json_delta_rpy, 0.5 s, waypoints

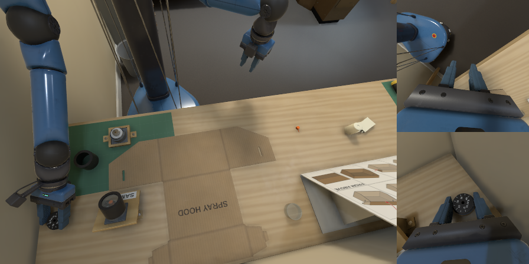R 650 -407 26, 69 -40 -60, -50 -87 0, 49. L 331 349 112, 0 0 -100, 85 53 0, 32. Base. Camera 732 -11 649, -34 16 -93, 31 95 5

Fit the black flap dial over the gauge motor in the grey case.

{"right": {"position": {"x": -33.9, "y": 39.8, "z": 50.8}, "rotation": {"roll": 0.2, "pitch": 0.3, "yaw": -5.0}, "grip": 0.42}, "left": {"position": {"x": 0.5, "y": 0.6, "z": -0.5}, "rotation": {"roll": 0.1, "pitch": 0.0, "yaw": -0.1}}}
